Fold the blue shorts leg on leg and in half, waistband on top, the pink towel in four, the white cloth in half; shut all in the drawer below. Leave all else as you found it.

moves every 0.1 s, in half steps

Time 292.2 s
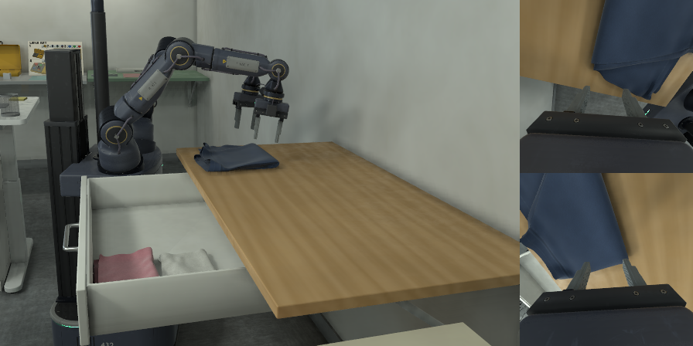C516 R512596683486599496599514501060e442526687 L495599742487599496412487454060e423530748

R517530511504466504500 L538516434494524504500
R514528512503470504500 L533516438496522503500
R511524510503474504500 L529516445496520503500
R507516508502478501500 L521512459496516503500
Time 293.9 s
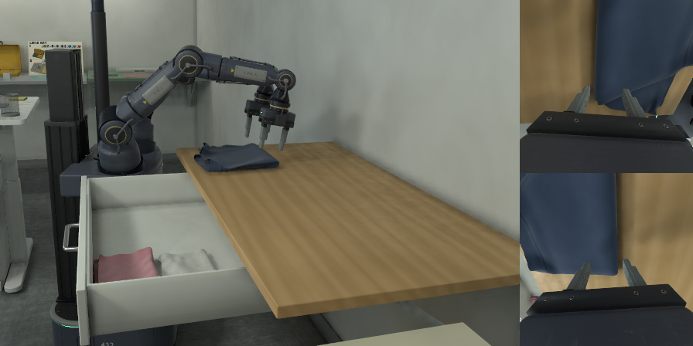C516 R516604685483599495595517528060e448533687 L504604727483598495406483472060e437544747

R497512501 L496512503
R496518503 L496518504
R496522503 L497522505
R497522501 L497524505
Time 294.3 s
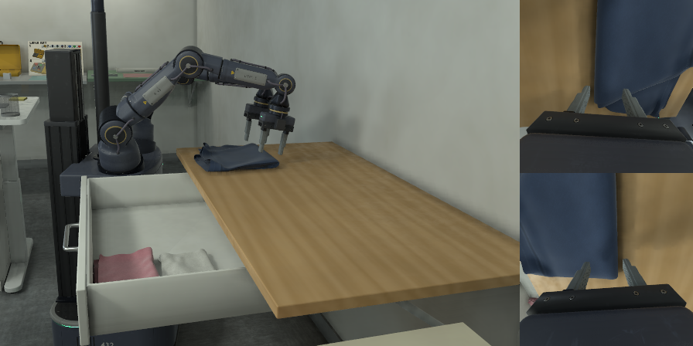C516 R516608685483598495595517528060e449533687 L504607727483598495406483472060e437545746

R497524501e507508508 L496526504
R497524501 L494524504
R496522503 L496522504
R497520501 L496518504
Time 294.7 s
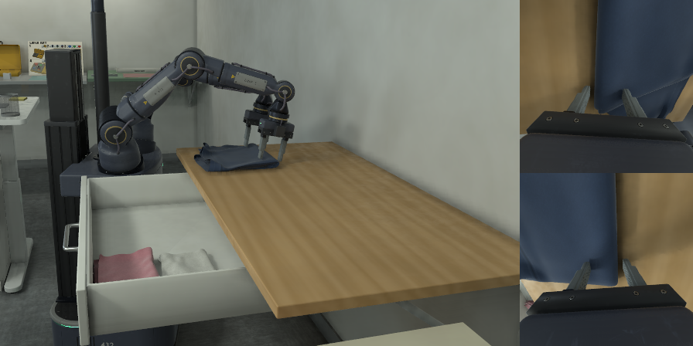C516 R516613685483598495595517528060e450534688 L503613728483598495406483472060e436546745

R497514501 L496514503
R497508501 L497510501
hold
hold
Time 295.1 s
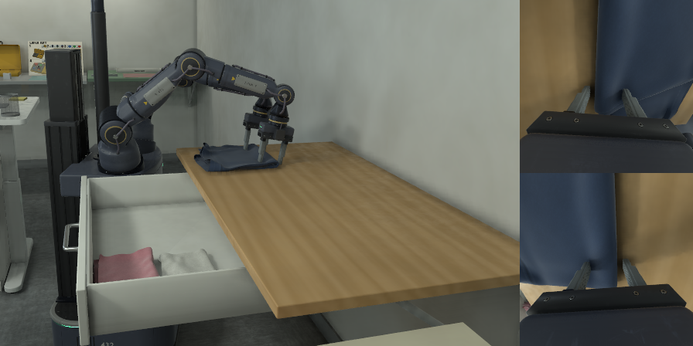C516 R516616685483598495595517528060e450535688 L503616728483599495406483472060e436546744

hold
R497500501500500500497 L498500504500500500497
L496500503
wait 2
R497498501500500500497 L497498501500500500497
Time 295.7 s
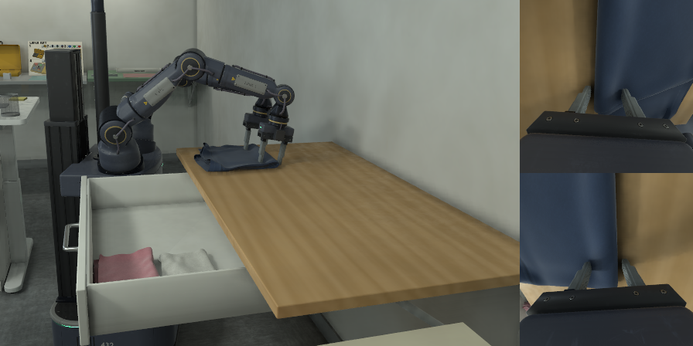C516 R516616685483598495595517528054e450535688 L503616728483598495406483472054e436546744

hold
R499498502498500499497 L499500502500500500497
hold
R498498504500500500497 L499500502498500499497
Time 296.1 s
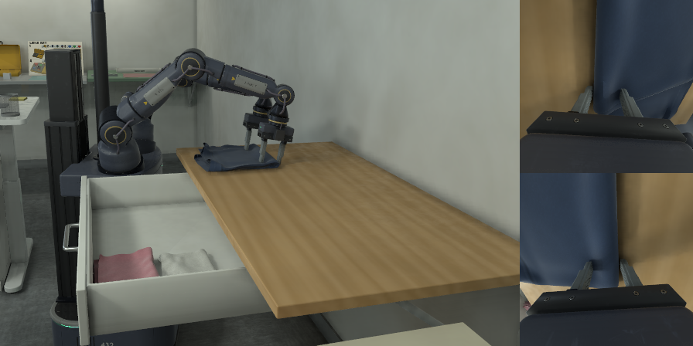C516 R516616685483598495595518527048e450535688 L503616728483598495406482472048e436547744

hold
R499498502501500498497 L497498501500500500497
hold
R497498501500500500497 L498500504500500500497
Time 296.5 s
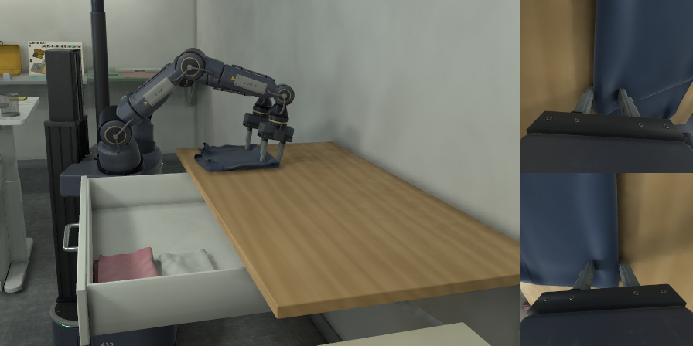C516 R516616685483599495595517528042e450535688 L503616728483598495406482472042e436546745

hold
R499500502500500500497 L499498502501500498497
hold
R499498502500500500497 L499500502500500500497
